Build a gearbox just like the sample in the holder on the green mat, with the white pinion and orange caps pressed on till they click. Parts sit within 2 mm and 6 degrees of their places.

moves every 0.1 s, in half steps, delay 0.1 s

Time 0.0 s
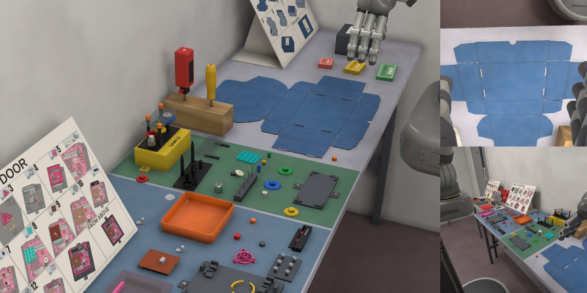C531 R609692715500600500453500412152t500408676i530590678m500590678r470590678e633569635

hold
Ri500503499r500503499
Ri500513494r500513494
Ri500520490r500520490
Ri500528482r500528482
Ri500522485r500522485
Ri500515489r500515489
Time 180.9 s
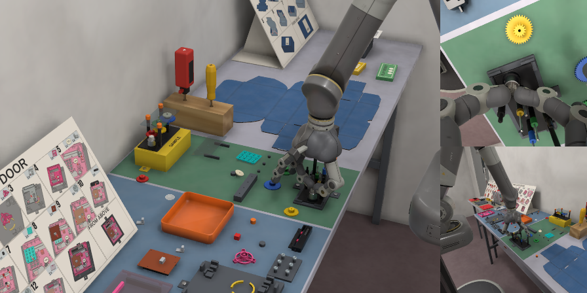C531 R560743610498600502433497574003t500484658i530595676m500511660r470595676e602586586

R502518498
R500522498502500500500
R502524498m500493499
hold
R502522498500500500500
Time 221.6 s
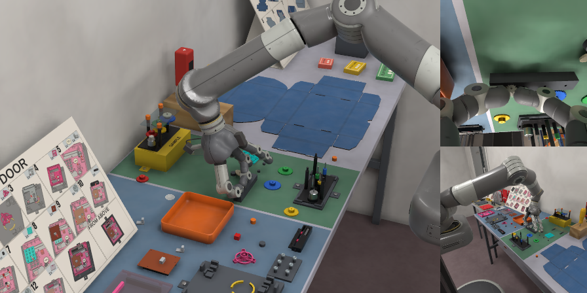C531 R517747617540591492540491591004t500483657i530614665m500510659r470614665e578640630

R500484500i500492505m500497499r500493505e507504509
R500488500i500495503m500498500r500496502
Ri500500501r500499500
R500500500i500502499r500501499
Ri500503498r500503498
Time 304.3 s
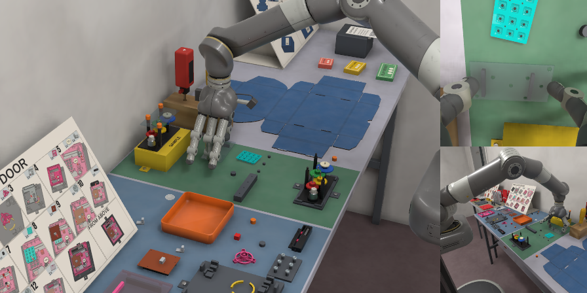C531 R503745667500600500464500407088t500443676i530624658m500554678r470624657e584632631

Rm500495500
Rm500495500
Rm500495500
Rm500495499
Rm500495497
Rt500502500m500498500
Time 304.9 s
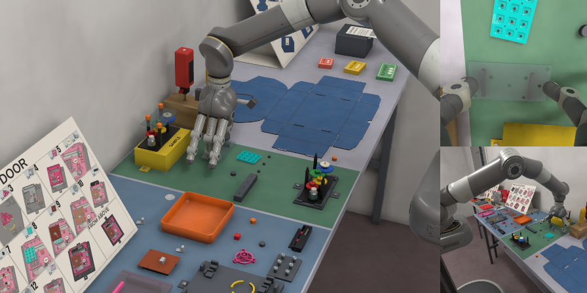C531 R503745667500600500464500407085t500441676i530624658m500549678r470624657e584632631

Rt500506500i500499501m500494500r500497503
Rt500510500i500495504m500490500r500494505
Rt500512500i500491507m500486499r500493506
R500498500t500512500i500491507r500492506
R500484500i500492506m500485499r500492506
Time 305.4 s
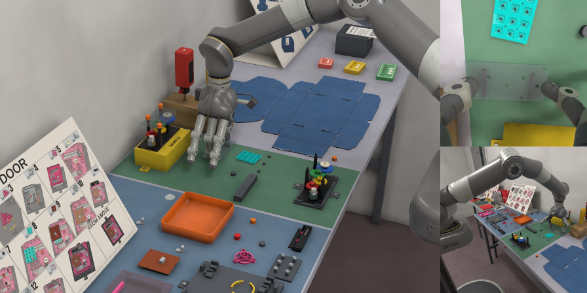C531 R503745667500600500464500407081t500443676i530617663m500547678r470619662e584632631

R500468500i500492505r500492506
R500462500i500492505r500492505
R500468500i500492505r500492505
R500482500i500492505r500492505
Ri500492505r500492505
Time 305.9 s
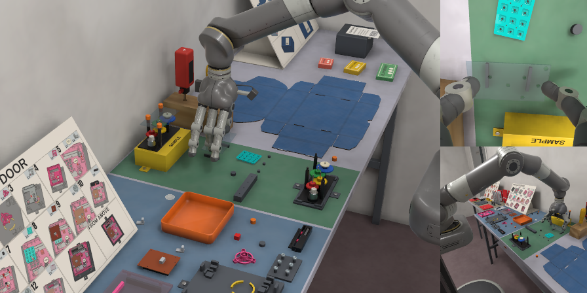C531 R503737667499600500464500407081t500443676i530606671m500548678r470607670e585628629

Ri500494503r500492505
Ri500496502r500492504
hold
Ri500497501
R502496498r500498501
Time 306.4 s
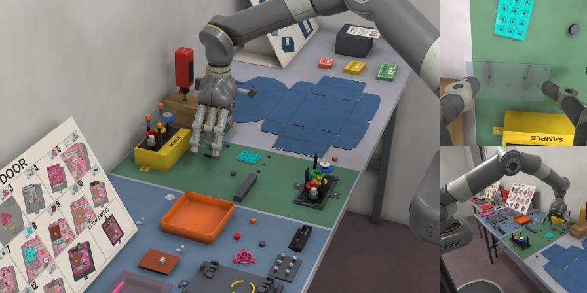C531 R503737667500600500464500407081t500443676i530598675m500548678r470597675e585628629

R515484489
R532472479500502500500i500498501
R560472459
R582478439
R597478428498502500500
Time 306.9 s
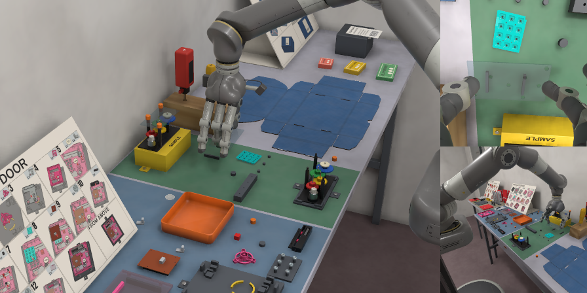C531 R510733662500600500463500407082t500443676i530595676m500548679r470595676e592619627

R603478425
R605478425498502498500
R603478425498504498500e571432448
R603478425
R603480425
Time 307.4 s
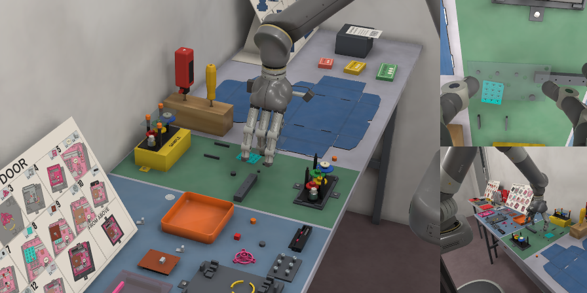C531 R540726639499600501461500408082t500442676i530594677m500548679r470595676e615594611

R597480428496502498500
R586484435
R562500455498502500500
R537512473
R515512487
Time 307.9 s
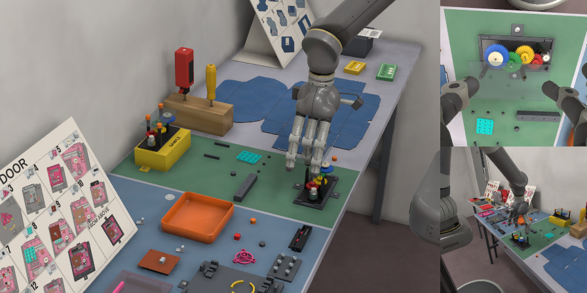C531 R562723624499600500460500408082t500442676i530594677m500548679r470595676e625584595

hold
R500500500498500498500
hold
hold
hold
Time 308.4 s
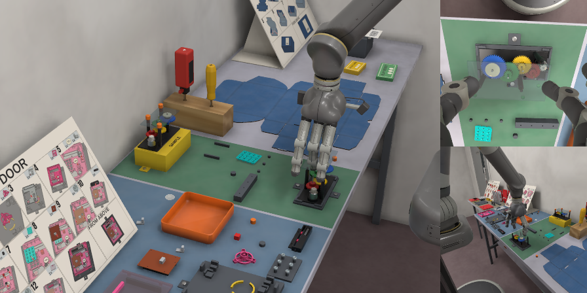C531 R564725622500600499460499409082t500442676i530594677m500548679r470595676e626583595

R502512500
R502524500502500500500
R500522500
R500512500
R500506502
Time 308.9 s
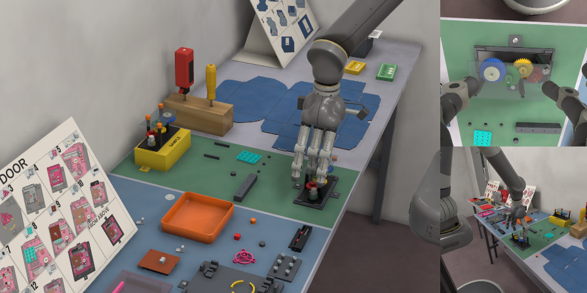C531 R564729622500600500460500409082t500442676i530594677m500548679r470595676e624585598

hold
hold
hold
R500506500
R500512500
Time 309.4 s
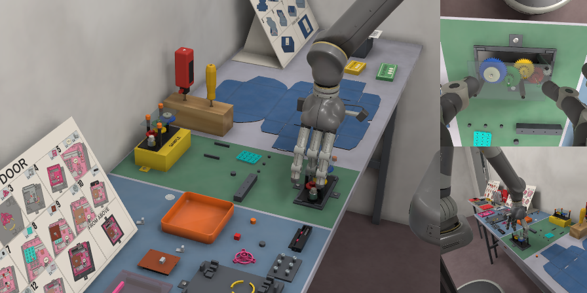C531 R564729623500600500460500409082t500442676i530594677m500548679r470595676e624585599

R500510498
hold
hold
Rt500509500m500488498
Rt500503500m500496500
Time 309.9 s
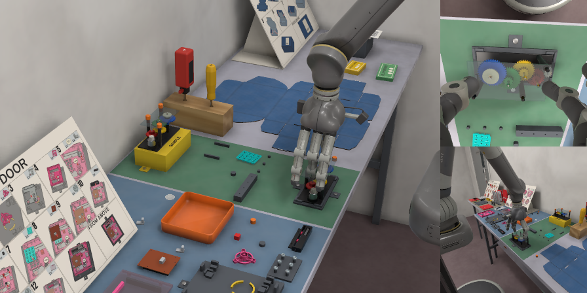C531 R564731622500600500460500409083t500442676i530594677m500548678r470595676e623586600

Rt500499500m500501500
Rt500498500m500503500
Rt500497500
Rm500503500
Rm500503500
Rt500497500m500503500
R500500500t500497501
R500490502m500503501
R500484500
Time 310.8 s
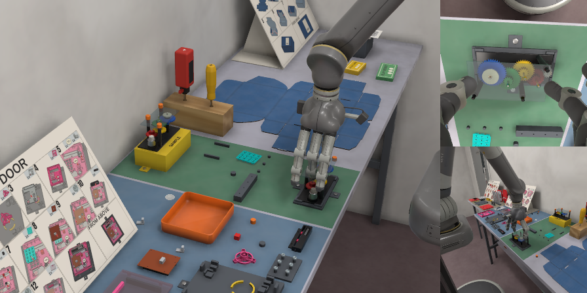C531 R564731622500600500460500409090t500438677i530594677m500552678r470595676e623586600

R500488500t500497500i500511494m500506500r500511494
R500496500t500497499i500517491m500508499r500517491
Ri500517491r500523486
Rt500500499i500516489
Rt500503499i500513490r500511491
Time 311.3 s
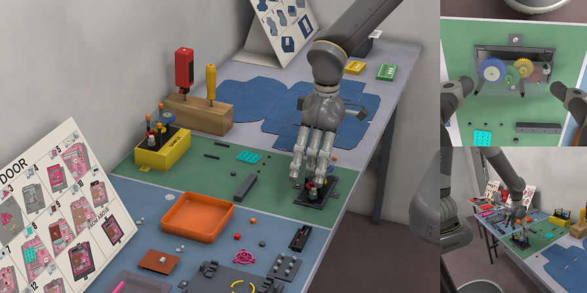C531 R564729622500600500460500409101t500435676i530611668m500560678r470614666e624585598

Rt500502500i500510492r500508493
Rt500501500i500508493
R503492506500504500500t500502500m500491500
R508480519500512500500t500510500m500488500
R518476542500528500500t500511500i500502499m500488500r500501499
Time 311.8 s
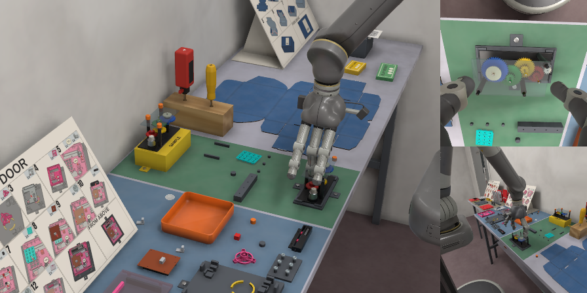C531 R564727624500600500457500410097t500437676i530623658m500557678r470624658e624585597

R532484569500546500500t500510500m500488494
R538492590500560500500t500507500m500488489
R543494600500568500500t500505500m500487483
R544508596500566500500t500509493m500488487
R540530590500560498500t500511487m500489492e505528555
